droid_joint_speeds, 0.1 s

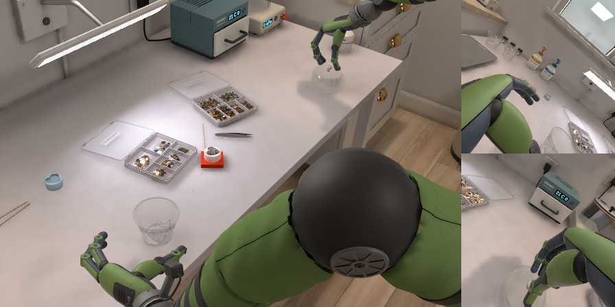R joints 32 53 17 65 -31 23 -10, 799 -504 836, 0 0 -100, 100 0 0, 35, tips 15 17 147, 23 66 144, 6 66 144. L joints 25 45 -9 105 -60 -55 89, 708 353 879, 47 -81 -35, -86 -50 0, 118, tips 15 27 141, 23 -110 144, 6 -111 144. Torso joints 455. Camera 247 773 1585, 44 -64 -63, -80 -60 4

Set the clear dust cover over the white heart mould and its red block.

[0.00, 0.00, 0.00, 0.00, 0.00, 0.00, 0.00, 0.71, 0.001, -0.015, -0.001, 0.000, 0.000, 0.000, 0.000, 0.000, 0.000, 0.00, 0.00, 0.00, 0.00, 0.00, 0.00, 0.00, 0.00, 0.000, 0.000, 0.000, 0.000, 0.000, 0.000, 0.000, 0.000, 0.000, 0.000]
